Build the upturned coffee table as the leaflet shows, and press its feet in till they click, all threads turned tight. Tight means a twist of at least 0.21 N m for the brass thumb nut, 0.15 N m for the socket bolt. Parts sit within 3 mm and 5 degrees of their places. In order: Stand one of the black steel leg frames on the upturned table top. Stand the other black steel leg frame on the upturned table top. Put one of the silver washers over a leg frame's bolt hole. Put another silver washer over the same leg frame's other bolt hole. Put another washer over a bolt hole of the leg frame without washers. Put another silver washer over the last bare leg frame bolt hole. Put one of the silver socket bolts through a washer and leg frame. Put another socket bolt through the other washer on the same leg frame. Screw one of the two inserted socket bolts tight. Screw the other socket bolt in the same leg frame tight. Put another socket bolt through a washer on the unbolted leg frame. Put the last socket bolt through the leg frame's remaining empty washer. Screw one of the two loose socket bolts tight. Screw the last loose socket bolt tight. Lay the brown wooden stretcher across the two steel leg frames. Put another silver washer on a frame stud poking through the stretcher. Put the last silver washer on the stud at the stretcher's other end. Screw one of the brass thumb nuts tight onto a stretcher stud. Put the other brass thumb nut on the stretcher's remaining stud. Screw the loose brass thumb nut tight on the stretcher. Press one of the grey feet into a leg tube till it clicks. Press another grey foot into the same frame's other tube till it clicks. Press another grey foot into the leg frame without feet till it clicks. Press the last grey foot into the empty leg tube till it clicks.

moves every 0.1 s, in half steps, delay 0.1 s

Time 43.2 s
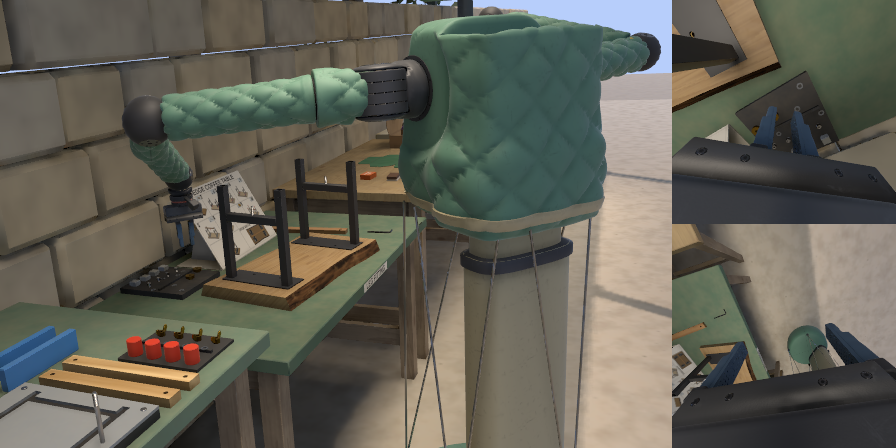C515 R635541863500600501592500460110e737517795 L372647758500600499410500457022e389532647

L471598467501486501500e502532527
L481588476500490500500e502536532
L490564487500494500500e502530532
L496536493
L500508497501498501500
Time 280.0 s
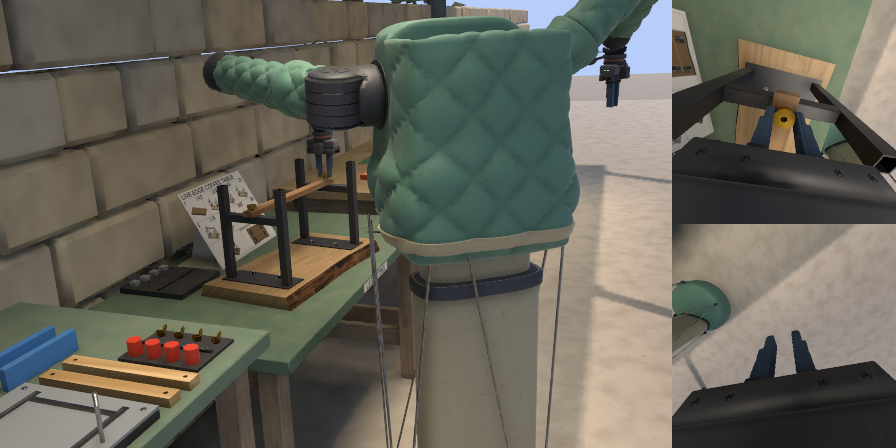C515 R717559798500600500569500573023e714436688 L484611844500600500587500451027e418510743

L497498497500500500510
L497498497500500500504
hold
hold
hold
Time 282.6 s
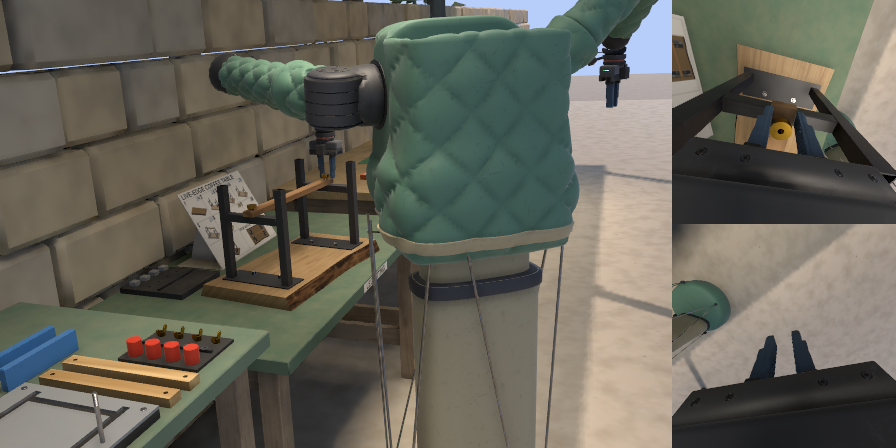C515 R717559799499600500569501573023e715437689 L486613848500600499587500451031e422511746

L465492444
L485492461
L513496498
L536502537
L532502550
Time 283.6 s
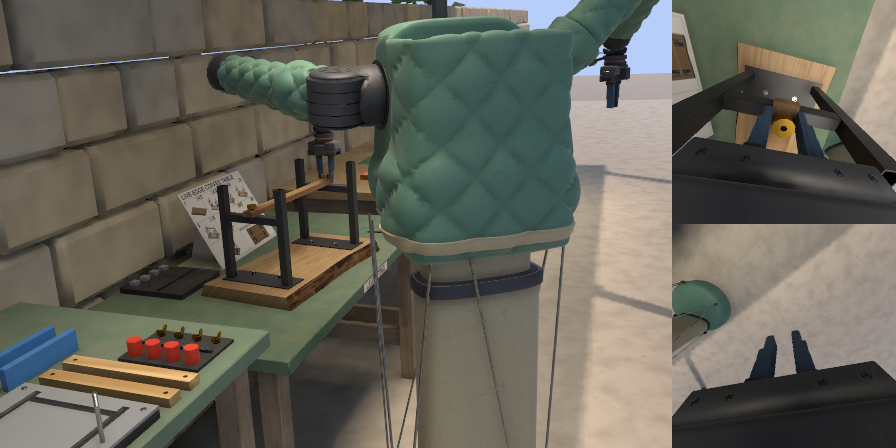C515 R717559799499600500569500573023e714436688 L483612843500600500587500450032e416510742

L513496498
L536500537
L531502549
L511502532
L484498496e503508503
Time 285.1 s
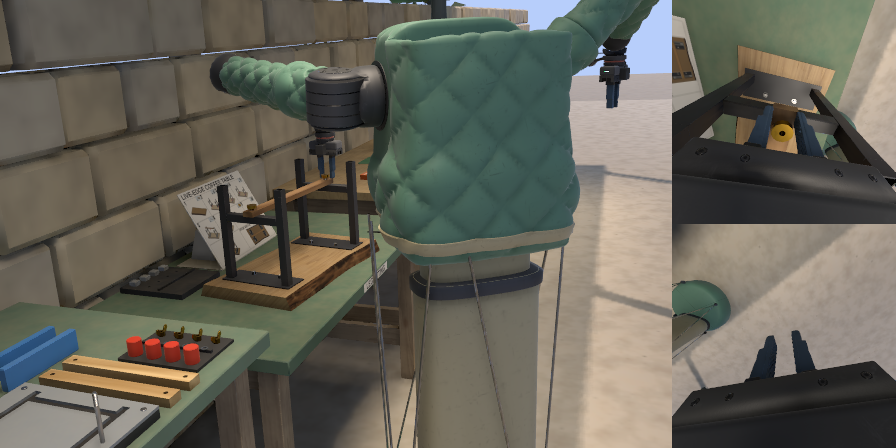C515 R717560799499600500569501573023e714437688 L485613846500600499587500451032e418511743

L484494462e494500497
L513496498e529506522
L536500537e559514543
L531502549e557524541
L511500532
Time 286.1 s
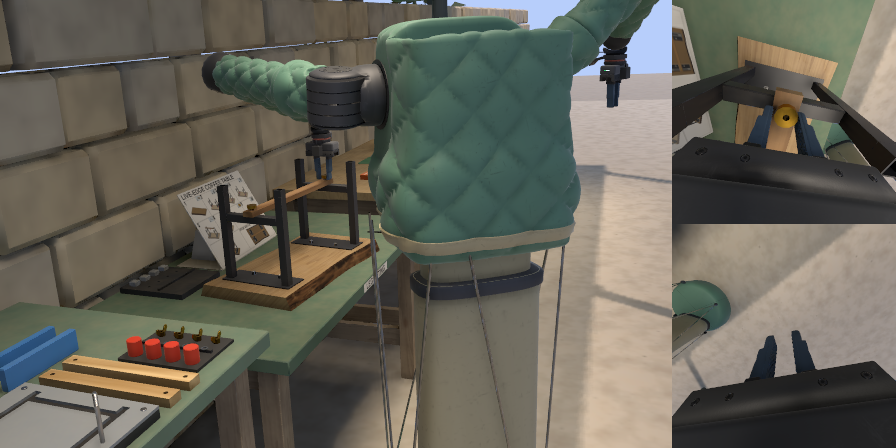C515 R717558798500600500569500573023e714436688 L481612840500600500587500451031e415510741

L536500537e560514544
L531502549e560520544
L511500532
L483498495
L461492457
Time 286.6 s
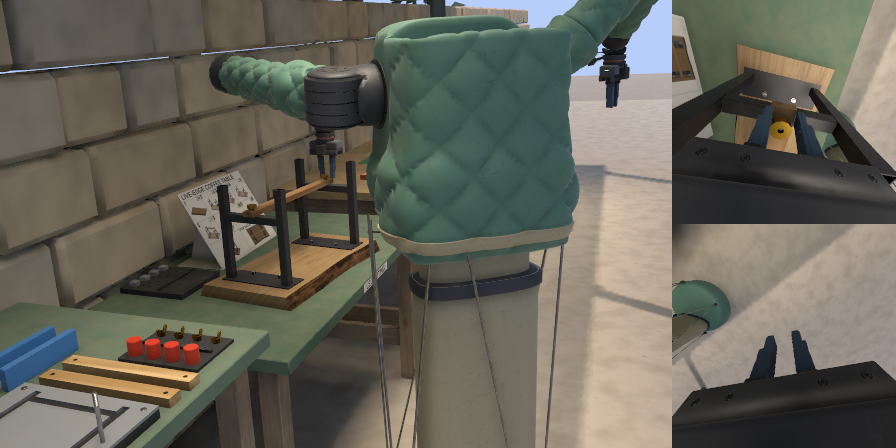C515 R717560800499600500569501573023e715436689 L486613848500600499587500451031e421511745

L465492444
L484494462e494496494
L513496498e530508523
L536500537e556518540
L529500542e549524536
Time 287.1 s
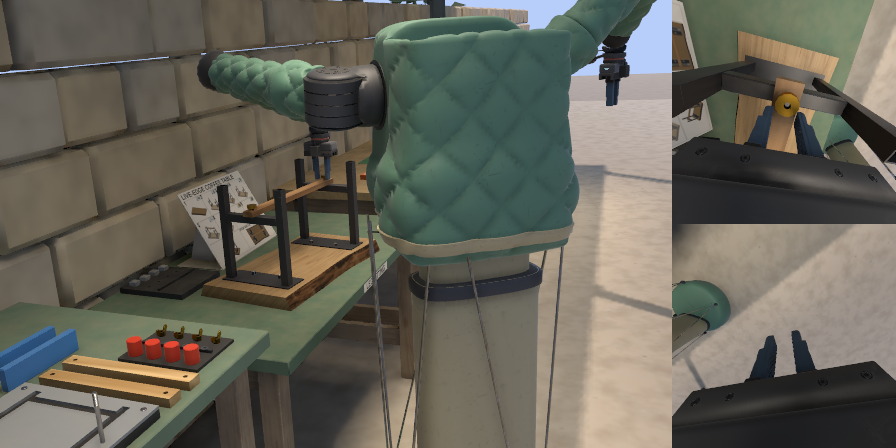C515 R716558798500600500569500573023e715437689 L483612841500600500587500451032e419510744

L503500508e516514512
L484498482
hold
hold
hold
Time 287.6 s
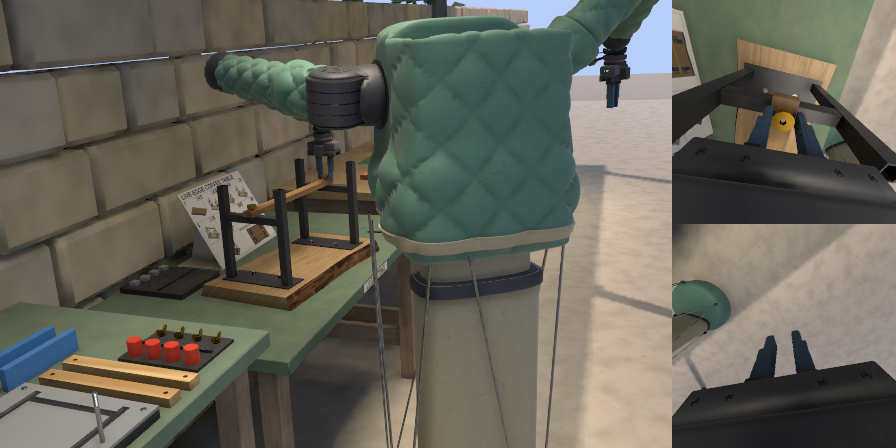C515 R717559799500600500569500573023e714436688 L484612844500600500587500450031e419510743

hold
hold
hold
L499498499
hold
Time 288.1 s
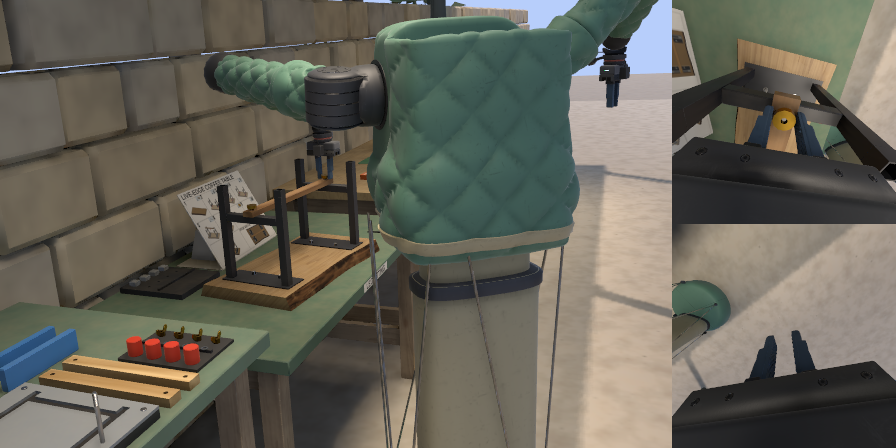C515 R717559799500600500569500573023e715437689 L484612844500600500587500450031e419510744

L497496497
hold
hold
L505498513
L506498523
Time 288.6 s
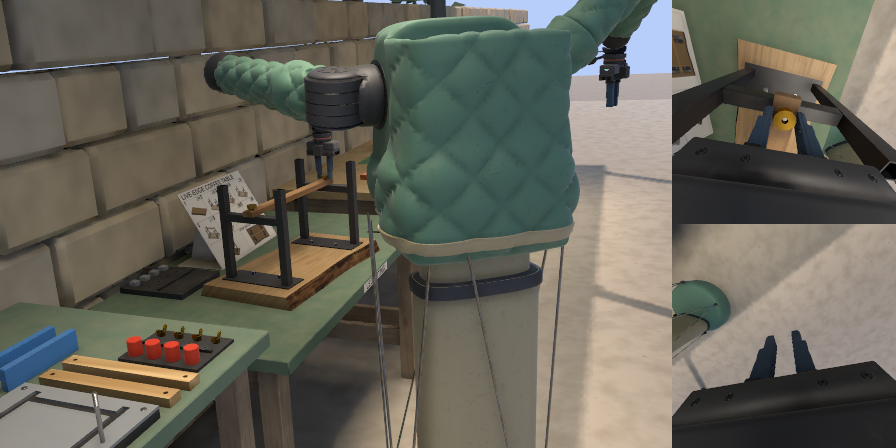C515 R717558798500600500569500573023e714437689 L484612844500600500587500451031e420511744

L489498495
L468498461
L475498457
L497498477e507498504
L522496515
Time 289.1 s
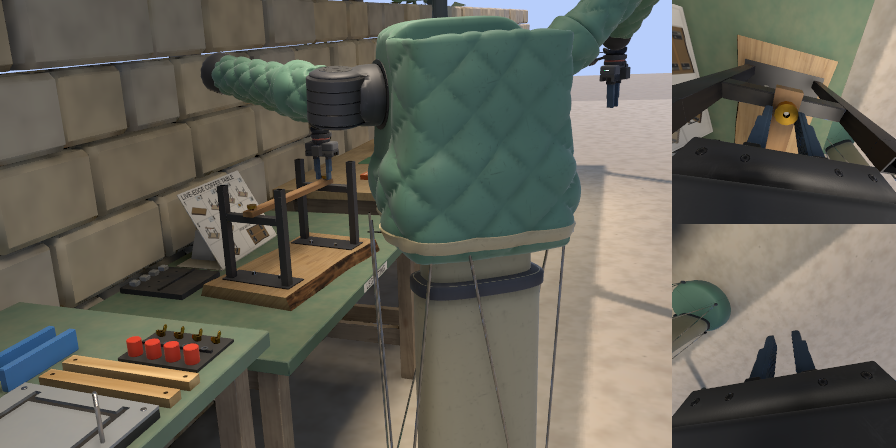C515 R717559798500600500569500573023e714436688 L482612841500600500587500450031e416511742

L535496545
L522496543
L498498517
L473496477
L462494447
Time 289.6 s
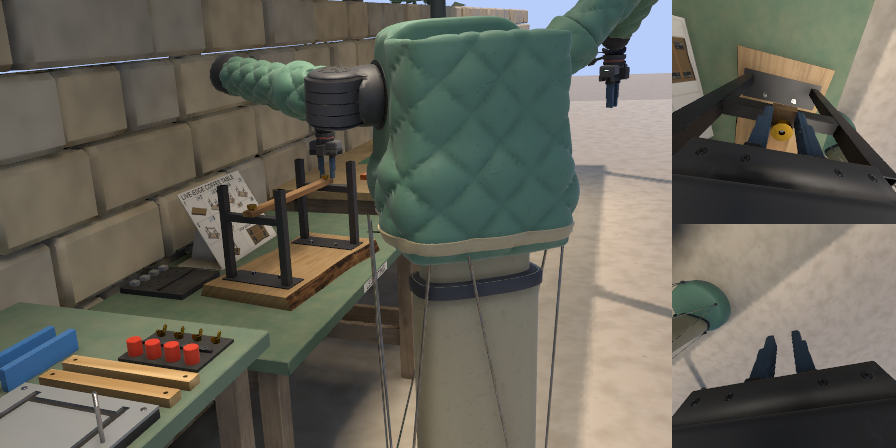C515 R717559799499600500569501573023e715437689 L486613848500600499587500451031e422512746

L472494451e480496486
L497494477
L524496518
L536500546
L524500542
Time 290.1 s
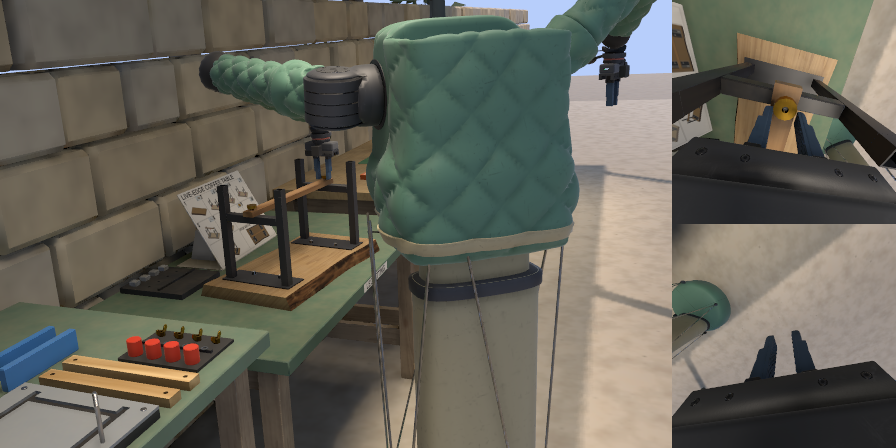C515 R716558798500600500569500573023e715437689 L484612843500600500587500451032e421511745

L498500517
L470496477e486504492
L462492447e468494478
L473492450e481498488
L495494476
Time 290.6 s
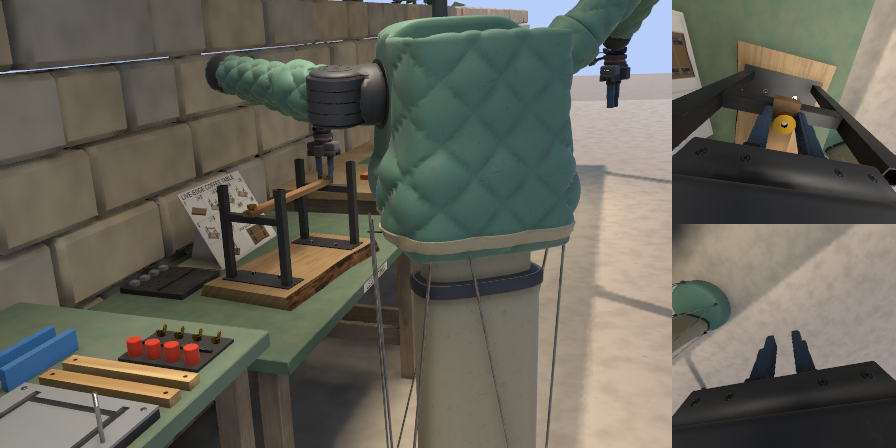C515 R717559798500600500569500573023e714436688 L482613842500600500587500450031e416510741

L524496518
L538502547
L524502545
L498500517
L471494475e486502492
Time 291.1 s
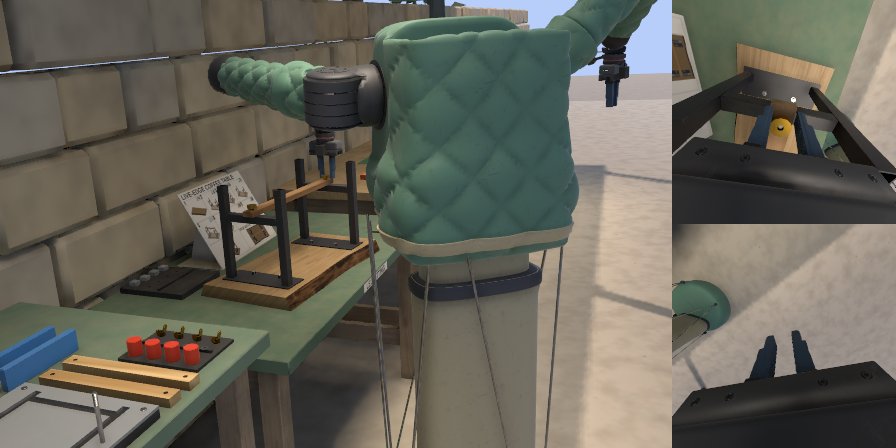C515 R717559799499600500569501573023e715437689 L486613848500600499587500451031e422512746

L461492446e468492478
L471494450
L497496475
L524498518
L536502546
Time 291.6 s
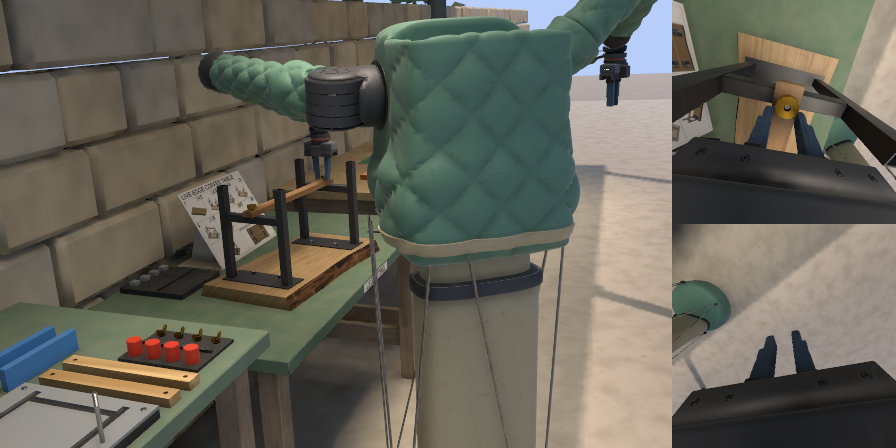C515 R716557797500600500569500573023e714437689 L482612840500600500587500451032e418510743

L519502529
L494500494
L483496481
hold
hold
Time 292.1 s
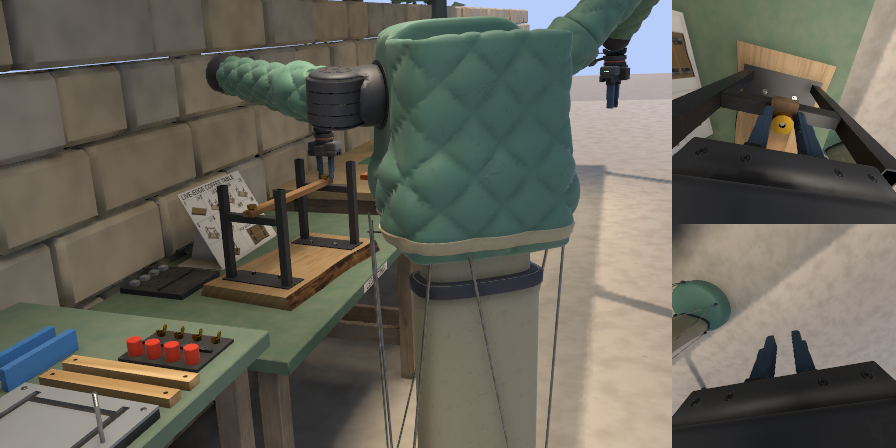C515 R717559799499600500569501573023e714437688 L485613845500600500587500450031e419511744

hold
hold
hold
L500498497500500500469
hold
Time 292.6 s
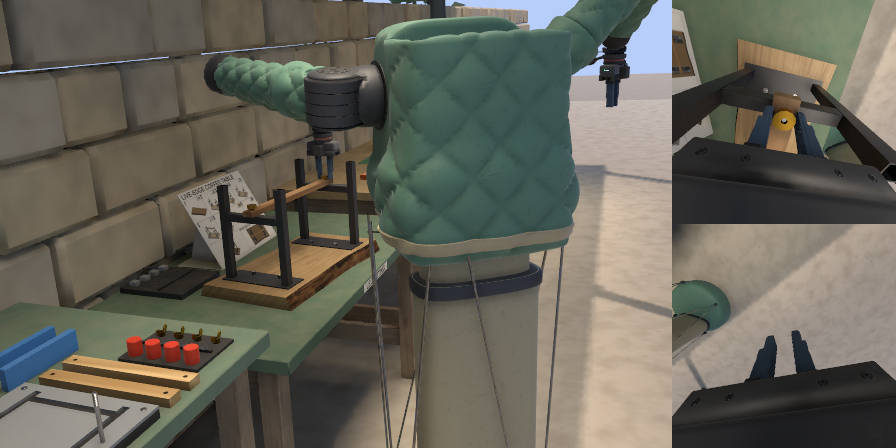C515 R717559799500600500569500573023e715437689 L484613844500600500587500451031e419512744

hold
hold
hold
hold
hold
hold
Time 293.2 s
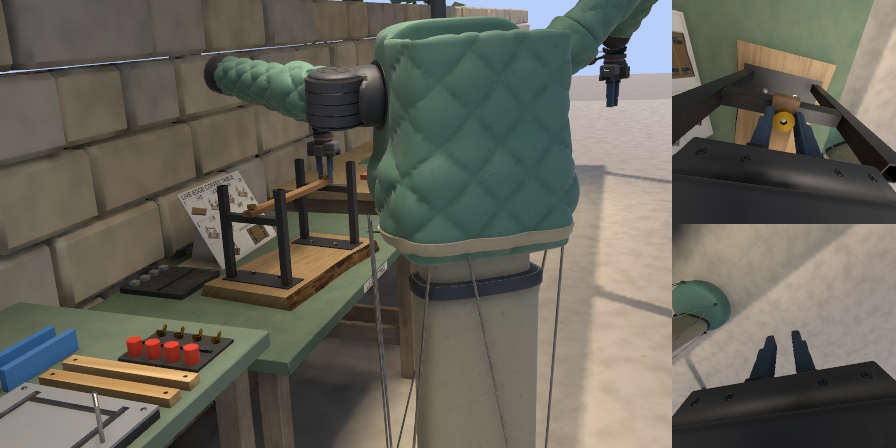C515 R717559799500600500569500573023e714437688 L484613844500600500587500450028e419511744

hold
L497494497500540500500e516510512
L497494497500582500500
L497496497501600501500e512522511
L497496497501604501500
L496496499500610500500e511518508
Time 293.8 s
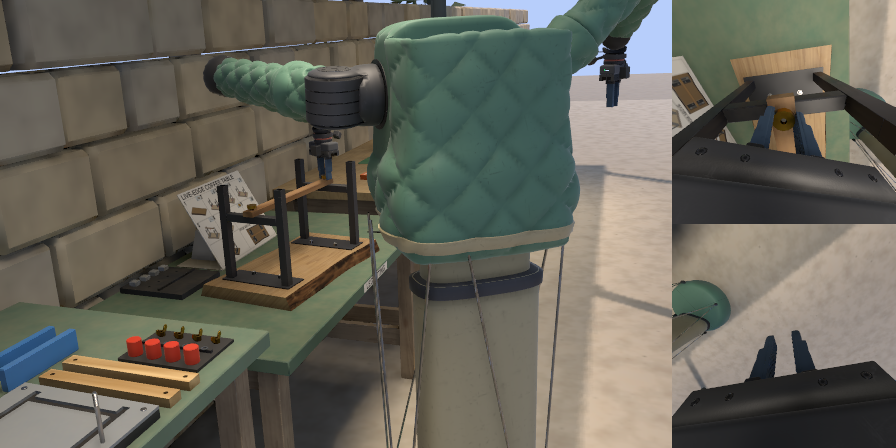C515 R717559798500600500569500573023e714436689 L484613844500600500549500413028e418513743

L497496500500610500500
L497496500501608499500e512522511
L499496499501600499500
L497496500501562501500
L500496500501526501500
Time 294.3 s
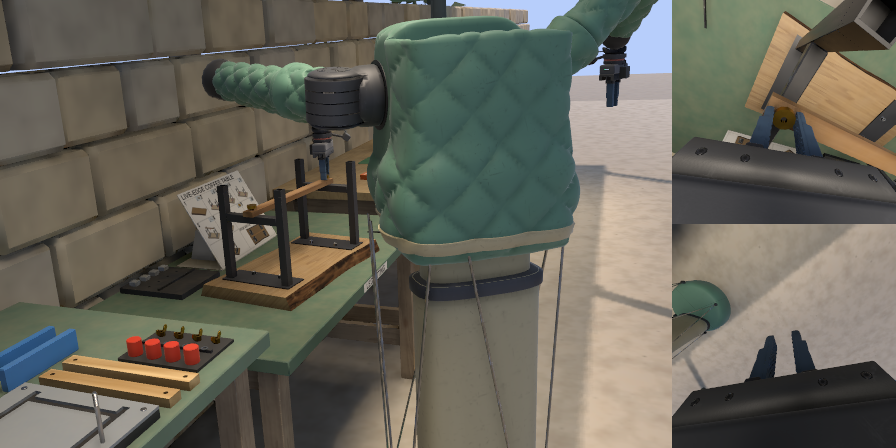C515 R717558799500600500569500573023e714437689 L484613844500600499462500407029e417516743

hold
hold
L500496500501546499500e513510510
L500496500501590499500
L500496500501610499500e510518507
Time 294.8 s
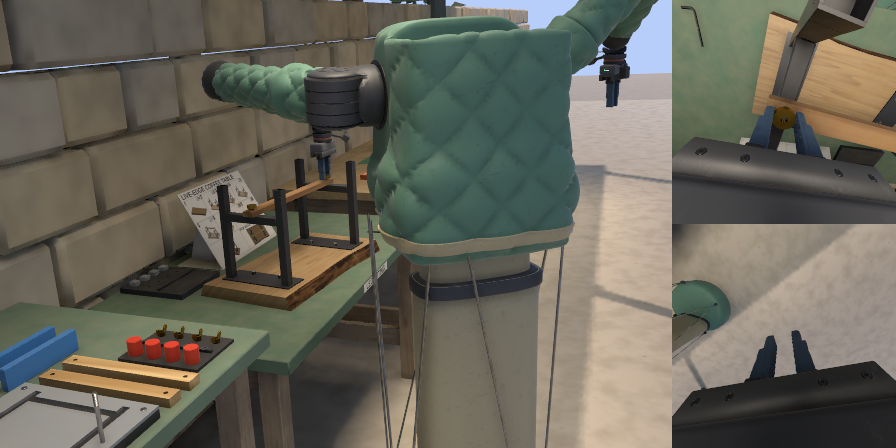C515 R717559799500600500569500573023e714437689 L484613844500600500448500414030e417516743

Re505512518 L500496500501602499500
L501496499501564499500
hold
L500496497
hold
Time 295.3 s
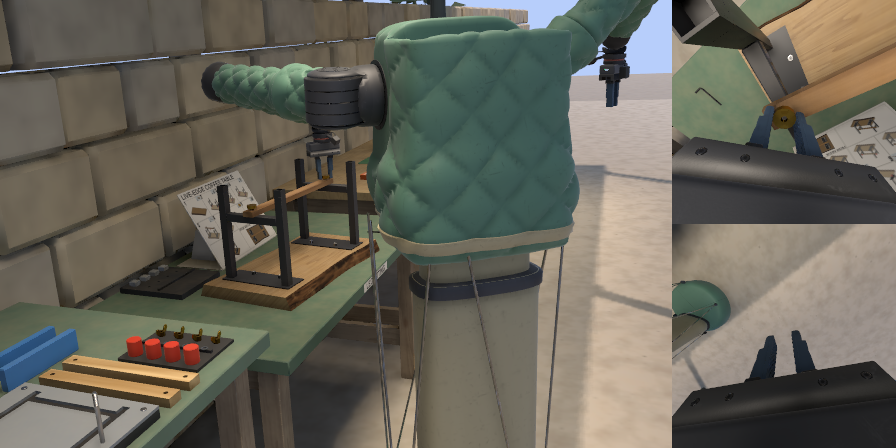C515 R717559799500600500569500573023e715437688 L484613844500600500406500465029e417517743

L500496497501504501510
L500496497500504500508
L500496497500502500500
hold
L498494496
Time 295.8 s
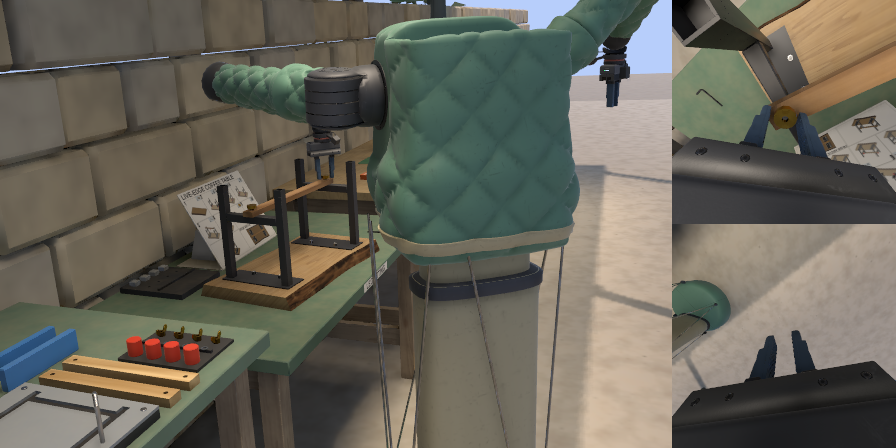C515 R717559798500600500569500573023e715437688 L484612844500600500406500467037e417517743

L497480497
L497466497501498499500
L490462496501488499500
L479468493500478500500
L470472494500470500500
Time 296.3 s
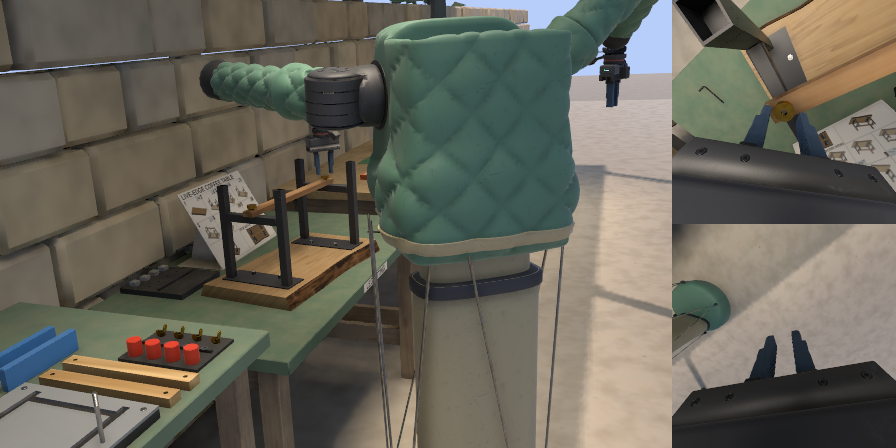C515 R717559799500600500569500573023e715437688 L483606844500600500408500461037e415514741

L466474492500464500500
L462474491500460500500
L460476490500460500500e493490493
L462476488500460500500
L462480488500460500500
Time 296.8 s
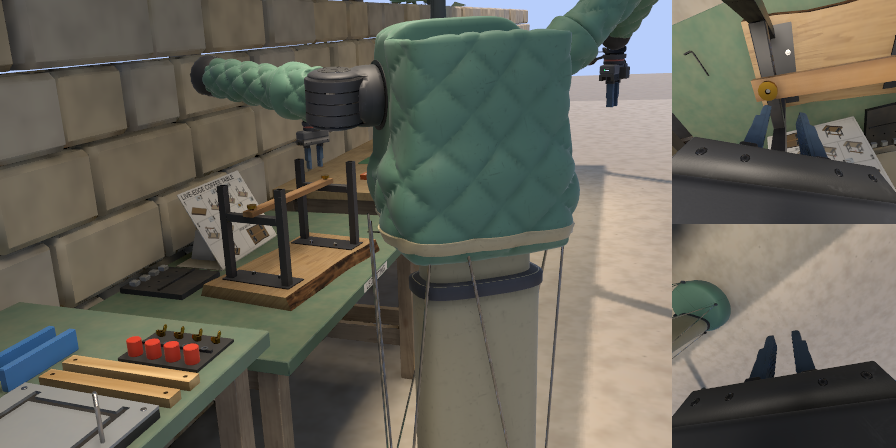C515 R717559799500600500569500573023e715437688 L474601842500600500426500433037e409510736

L459482485500460500500
L460484487500462500500
L457484484500462500500e490494490
L459486482500462500500e491492492
L457488481500460500500e490496490
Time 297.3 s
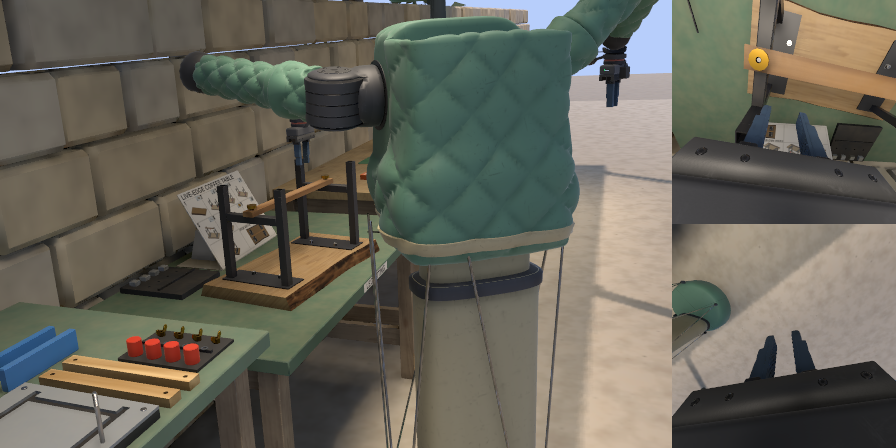C515 R717558799500600500569500573023e715437688 L463597839500600500454500411037e403507730

L456490483500460500500e488502489
L454490481500460500500e487502488
L453492477500462500500e486502486
L453498474500462500500e486504486
L451500473500460500500e483504481
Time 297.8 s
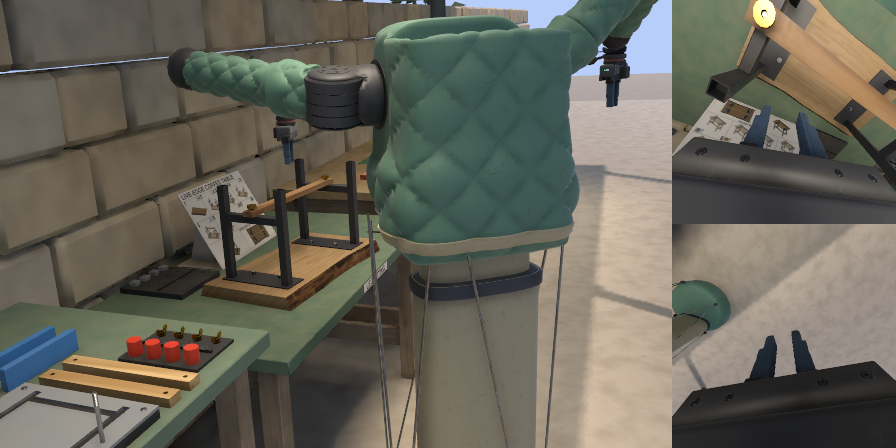C515 R717559799500600500569500573023e715437689 L452595834500600500489500401037e396505723

L450502471500460500500e483504481
L447506469499460499500e481506479
L443512464499460499500e480508478
L441516460500462500500
L438522455500462500500
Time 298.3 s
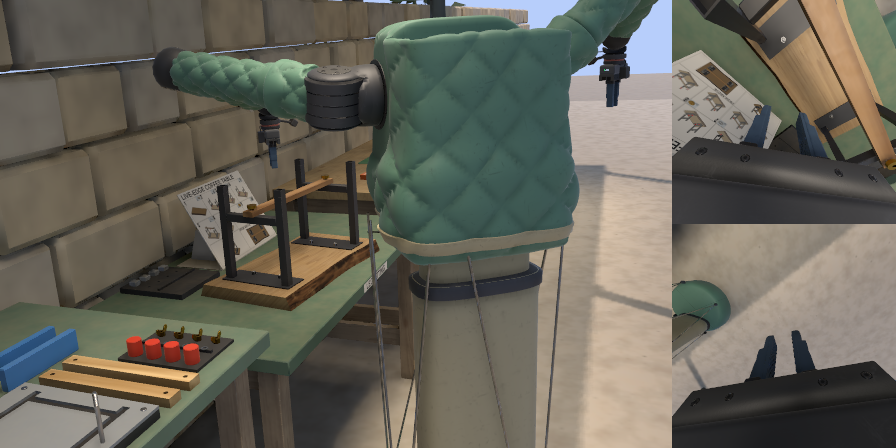C515 R717559799500600500569500573023e715437689 L438598826500600500526500403037e388505713

L435528452500460500500
L431536448500460500500e472518462
L430540446500462500500e474516461
L428546442500462500500e474520461
L425554439500460500500
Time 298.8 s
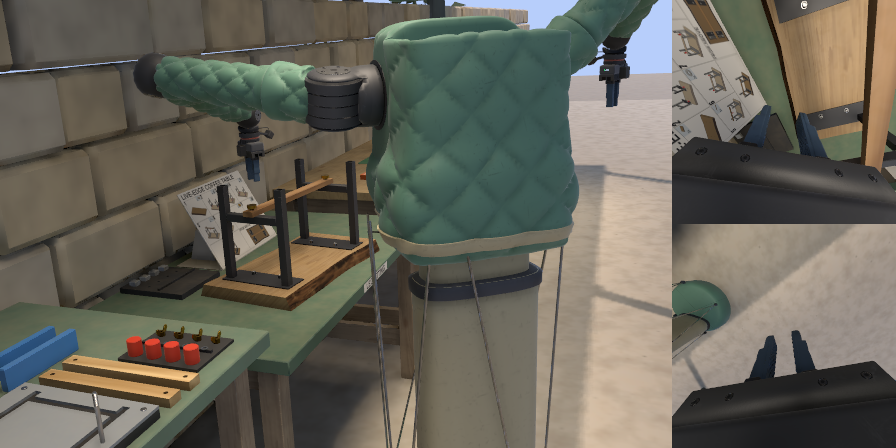C515 R717559798500600500569500573023e715437689 L420607814500600500558500419037e379509699

L422558439500460500500
L422562442500462500500
L424562446500462500500e482526466
L425562451500460500500e487524473
L430560458500460500500e490528479
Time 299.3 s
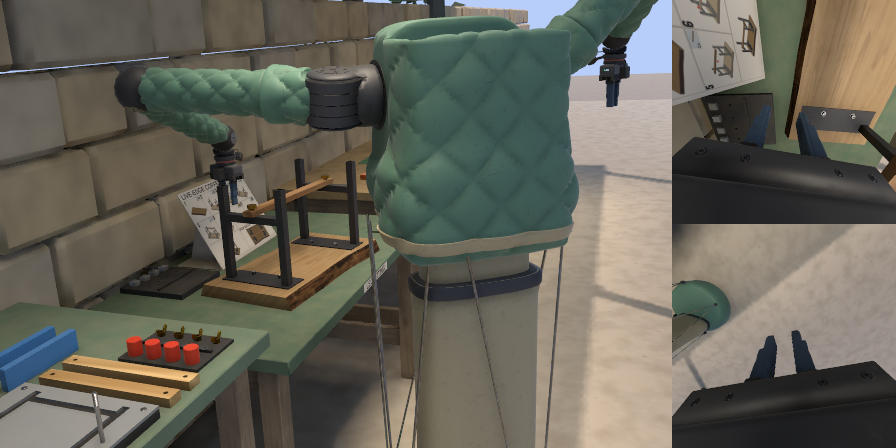C515 R717558798500600500569500573023e715438689 L400623799500600500584500445037e371516685

L431558462500460500500e493532487
L433554472500460500500e497524494
L437552476500460500500
L443544484500462500500
Re499504518 L443540490500462500500e503538506
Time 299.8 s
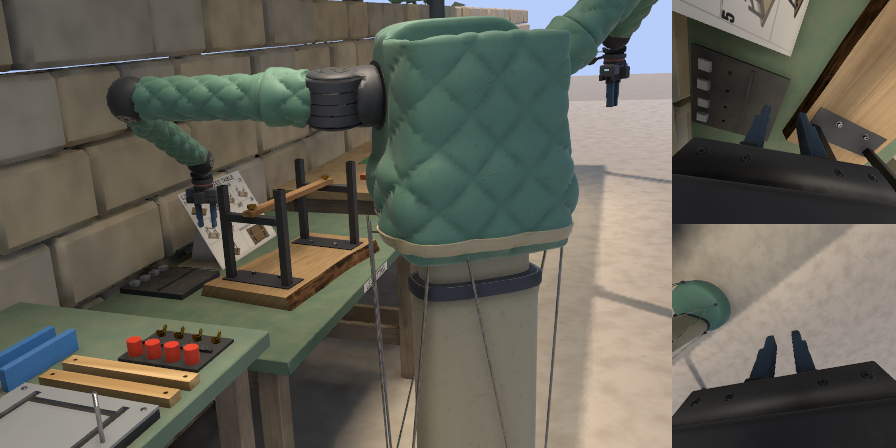C515 R717558798500600500569500573023e715438689 L383639791500600500598500479037e369522680

L449536495501462501500e503544508
L449536498501460501500e506540517
L452530504500460500500
L453526508500460500500
L458526509500462500500
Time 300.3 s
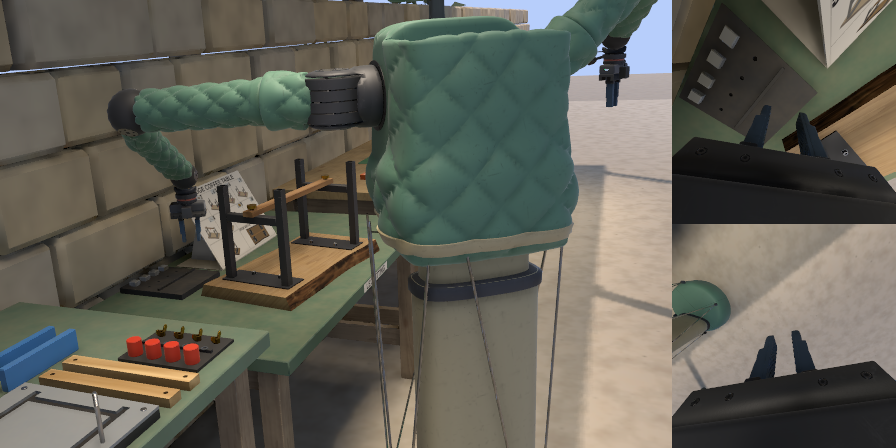C515 R717558798500600500569500573023e715437689 L369649791500600500599500516037e370530681

L456524511501462501500
L458522512501460501500
L458522515500460500500
L459522519500460500500e524524548
L459520519500460500500
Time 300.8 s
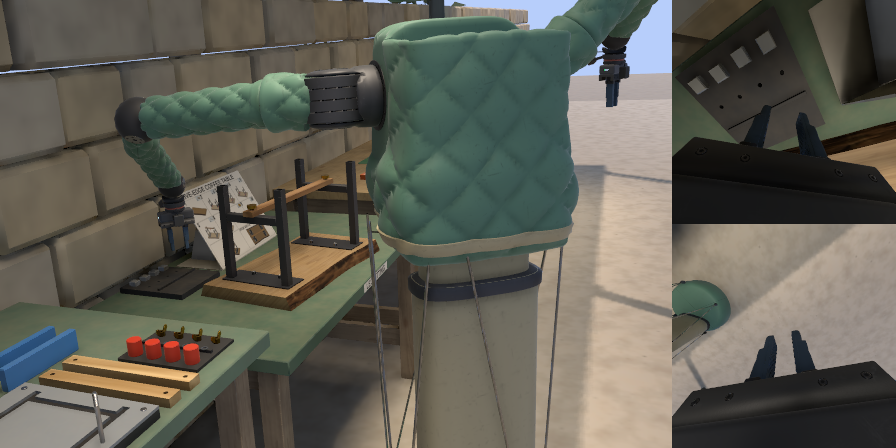C515 R717558798500600500569500573023e715437689 L358656795501600500587500549037e373535688

L461518521501460501500
L464518521500460503500
L464516523500462500500
L464518523500462500500
L465518525501462501500
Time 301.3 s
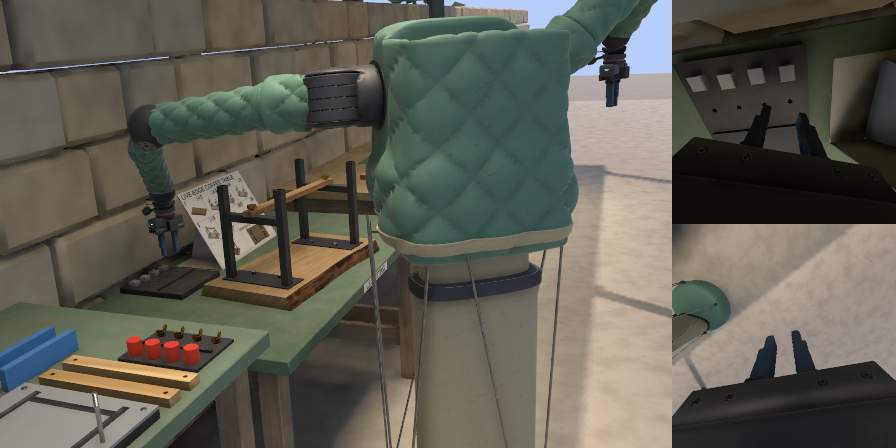C515 R717558798500600500569500573023e715437689 L348661801501600500563500578037e378542697

L468518525501462501500e541538561
L472518520500468500500e544540558
L479516516500476500500
L490508507501488501500
L499500501501496501500
